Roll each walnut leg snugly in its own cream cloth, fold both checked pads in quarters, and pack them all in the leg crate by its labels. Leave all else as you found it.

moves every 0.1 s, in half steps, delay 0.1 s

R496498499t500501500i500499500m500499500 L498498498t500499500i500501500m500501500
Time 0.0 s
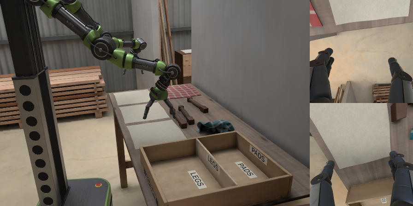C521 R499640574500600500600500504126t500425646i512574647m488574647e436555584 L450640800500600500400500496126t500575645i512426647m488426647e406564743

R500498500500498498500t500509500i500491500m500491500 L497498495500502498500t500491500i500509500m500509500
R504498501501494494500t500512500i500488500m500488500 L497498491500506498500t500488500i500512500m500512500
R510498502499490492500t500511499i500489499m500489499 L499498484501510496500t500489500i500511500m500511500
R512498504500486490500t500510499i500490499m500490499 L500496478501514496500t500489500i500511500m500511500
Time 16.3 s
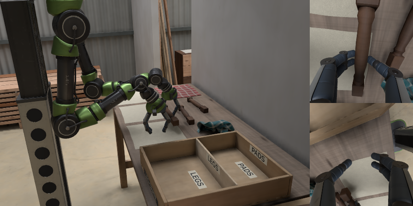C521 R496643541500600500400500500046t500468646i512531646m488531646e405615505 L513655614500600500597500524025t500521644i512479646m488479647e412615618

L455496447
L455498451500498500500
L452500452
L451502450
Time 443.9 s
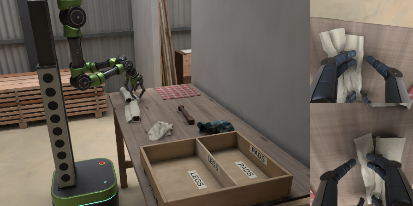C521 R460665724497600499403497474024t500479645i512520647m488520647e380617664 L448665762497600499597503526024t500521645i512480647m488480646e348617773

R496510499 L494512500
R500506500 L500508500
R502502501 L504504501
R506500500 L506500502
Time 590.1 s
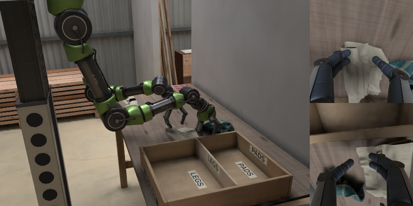C521 R556657549513599504404513474041t500470646i512528647m488528647e452612510 L520659590504600502595496531055t500537646i512465647m488464647e417614602

R468490500497500507500 L490494498498500504500i500492500m500492500
R460490499498500510500t500497500 L488492497498500506500i500494500m500499500
R453492498497500512500 L491490496498500506500i500500499m500504500
R450494495497500512500 L491492494497500507500i500504500
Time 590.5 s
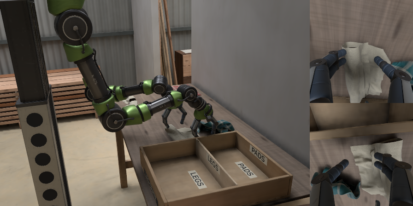C521 R551656549508600502404508474061t500460645i512538647m488538647e451612510 L519658590501600501595498531066t500540646i512456647m488456647e417614602

R445496491497498514500 L494494493497500507500
R441498487496498516500 L494496489496500509500i500503500m500502500
R438498483495498517500 L495498485496500509500
R440498482495498517500 L494500483495500511500
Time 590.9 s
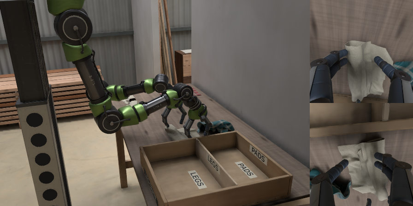C521 R542655547500600500404500473061t500460645i512538647m488539647e447613509 L518658589497600499595503531062t500540646i512460647m488460647e419613602

R448502485496498516500 L495502485498500510500
R459506490497500514500 L493504486498500510500
R471514492495500513500 L492510488496500509500
R477522493495500511500 L489516489496500509500
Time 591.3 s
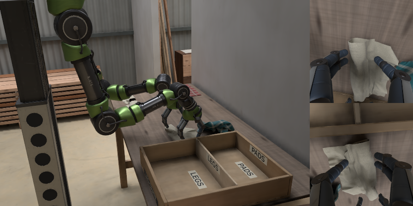C521 R534656545491600498404491473061t500460645i512538647m488539647e444614507 L517658586491600497595509531062t500540646i512461647m488461647e422613601

R483528495 L490520494497500507500
R484528496500500504500 L489520495
R486524497 L491520496
R491520496499500502500 L491518496
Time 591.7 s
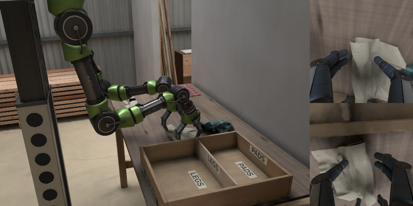C521 R531660544487599496405487473061t500460645i512538647m488539647e443614507 L516662585487599496594514531062t500540646i512461647m488461647e423612601

R494516498 L494512498
R496512498 L496510500
hold
hold
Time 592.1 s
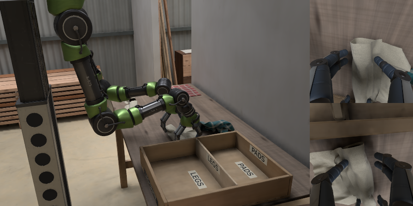C521 R530663543486599496405486473061t500460645i512538647m488539647e442615507 L515664584487599496594514531062t500540646i512461647m488461647e422613601

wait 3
L496498498
L494496500
hold
hold
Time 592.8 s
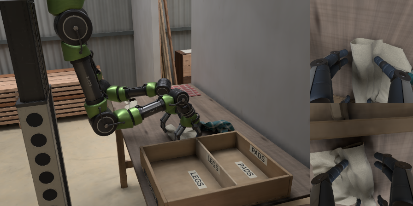C521 R530663543486599496405486473061t500460645i512538647m488539647e442615506 L515664584487599496594514531062t500540646i512461647m488461647e421613601

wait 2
R496500498 L496500498
R492500499 L493500497
R486502497 L488500497
R482502497 L484500498
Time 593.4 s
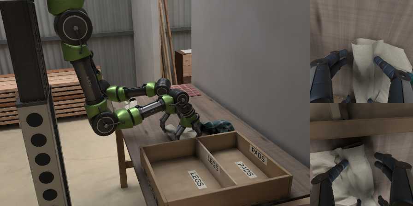C521 R530663543486599496405486473061t500460645i512538647m488539647e441615506 L514664584487599496594514531062t500540646i512461647m488461647e421613601

R480502496 L482498497
R477500497 L479498498
R476498496 L479498498
R476498496 L478500500
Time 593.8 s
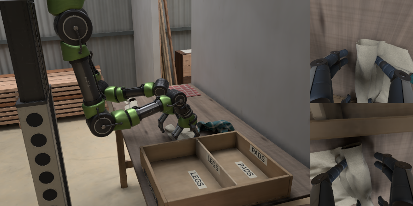C521 R527664542486599496405486473062t500460645i512538647m488539647e439615505 L512664584487599496594514531062t500540646i512461647m488461647e418614601

R475500498 L479500498
R475500498 L479500498
R475500498 L479498498
R475498498 L478498500
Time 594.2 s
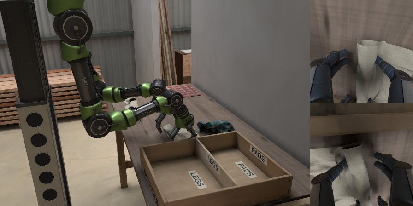C521 R523664542487599496405486473062t500460645i512538647m488539647e436616504 L508664584487599496594514531062t500540646i512461647m488461647e415614602

R475498498 L478500500
R477498499 L479500498
R481500499 L483498500
R486500498 L487498499
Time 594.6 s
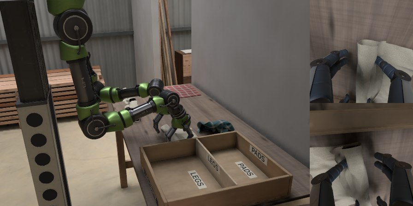C521 R519664542487599496405486473062t500460645i512538647m488539647e432616503 L505664583487599496594514531062t500540646i512461647m488461647e413615602

hold
L496500500
hold
hold
L498498499
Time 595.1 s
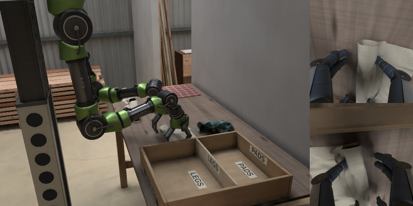C521 R518664542486599496405486473062t500460645i512538647m488539647e431616502 L504664583487599496594514531062t500540646i512461647m488461647e411615603

hold
R496498500 L496498498
R492498499 L494498500
R487498499 L491498501
R483498500 L487498499
R479498498 L484500498
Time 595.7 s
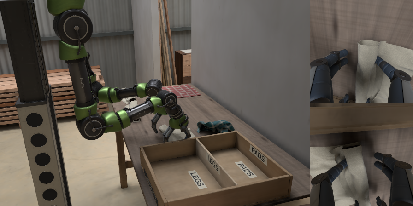C521 R517664542486599496405486473062t500460645i512538647m488539647e430616502 L503664583487599496594514531062t500540646i512461647m488461647e411615603

R477500497 L481500499
R476500496 L479500498
R476498496 L479498498
R476498496 L481498499
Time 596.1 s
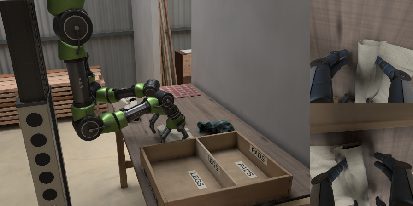C521 R513664541486599496405486473062t500460645i512538647m488539647e428616500 L500664583487599496594514531062t500540646i512461647m488461647e408615603

R476498496 L481498499
R476500496 L481500499
R477500497 L479500498
R479500498 L481500499
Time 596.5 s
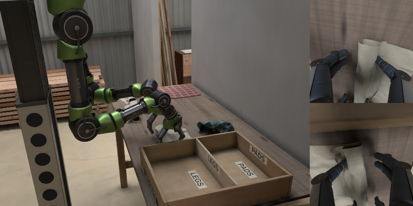C521 R510664541487599496405486473062t500460645i512538647m488539647e424616499 L497664583487599496594514531062t500540646i512461647m488461647e406616604

R483498500 L486498498
R487498499
L494500500
hold
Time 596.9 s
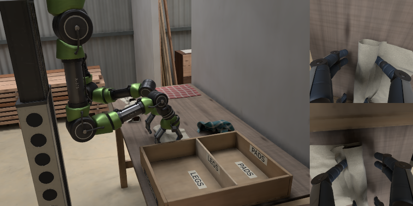C521 R507664540487599496405486473062t500460645i512538647m488539647e422616498 L495664583487599496594514531062t500540646i512461647m488461647e404616604

hold
hold
R500496500t500504500i500496500m500496500 L502496501t500496500i500504500m500504500
R504494502t500512500i500488500m500488500 L506492502t500488500i500512500m500512500
R509488504t500512500m500488500 L509486504t500488500i500512500m500512500
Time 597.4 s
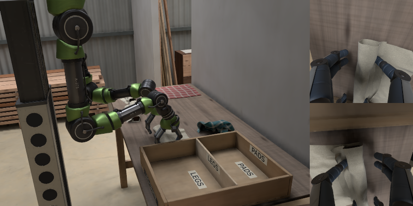C521 R507664540486599496405486473058t500462646i512537647m488537647e422616497 L495664583487599496594514531058t500538646i512463647m488463647e404616604

R511482505t500503500i500498500m500498500 L512482503t500498500i500502500m500502500
R514474503t500506499i500495499m500495499 L514472502t500494498i500505499m500505499
R516466504t500502500i500498500m500498500 L517464500t500498500i500501500m500502500
R516464504t500505499i500495499m500495499 L519462501t500494499i500504499m500505499
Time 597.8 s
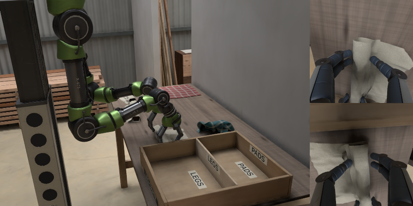C521 R509661541486599496405486473040t500471645i512528647m488528646e424616498 L498661583487599496594514531041t500529645i512471646m488471647e406616604

R517466505t500501500i500499500m500498500 L519466501t500494499i500505499m500505499
R521474506502500496500t500503500i500498500m500498500 L525476502501502498500t500499500i500501500m500501500
R525482508502500494500t500500501i500500501m500500501 L530484501502502494500t500502501i500500501
R530490510503500493500i500501500 L535492504503502493500
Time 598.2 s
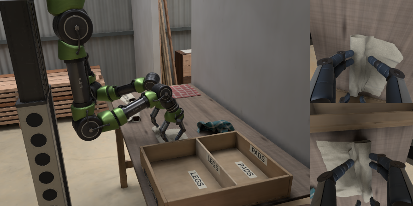C521 R513656542487599497405487473034t500474645i512526647m488525646e427616500 L502655583487599496594513530033t500524645i512474646m488475646e410615603

R537494511502502490500i500501500 L540496503502502490500
R540496512502502490500t500499500 L544496503502502490500
R540496512502502490500 L544498503502504490500
R539496511504502491500 L544496503504504491500
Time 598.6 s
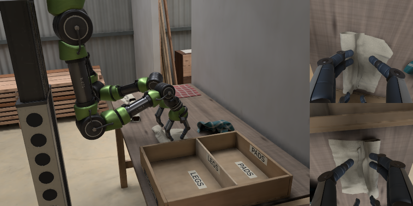C521 R519655544492600498404492473036t500473646i512526647m488526647e431616502 L509655584492600497595508529036t500527646i512473647m488474647e414615602

R537498511504502491500 L542498504503504493500
R533504509 L537504504503502493500
R530508510500502494500 L535510504
R529516509 L533518503500502494500
